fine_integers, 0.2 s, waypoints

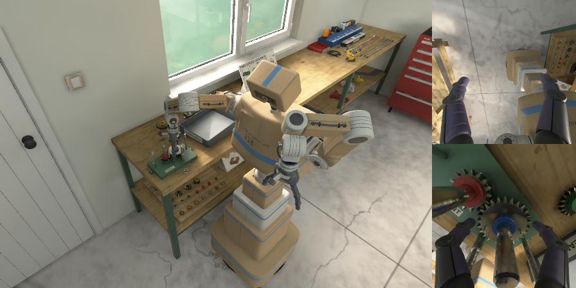R 293 -447 65, 0 -1 -100, -69 -72 0, 105, tips 0 -61 146, 0 61 146. L 329 282 366, 0 0 -100, 0 -100 0, 126, tips 0 75 146, 0 -74 147. Base. Camera 921 572 1151, -51 -55 -66, -73 68 0
29328,-44729,6461,29120,-11643,15,10516,0,-6086,14579,0,6091,14615,32860,28191,36611,31408,-2,-30,12610,0,7456,14602,0,-7408,14653,0,0,0

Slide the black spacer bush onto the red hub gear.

29281,-44746,6704,29119,-11634,0,10109,0,-5526,14581,0,5429,14616,32840,28173,36626,31406,-1,-42,12610,0,7456,14602,0,-7408,14653,25,7,0
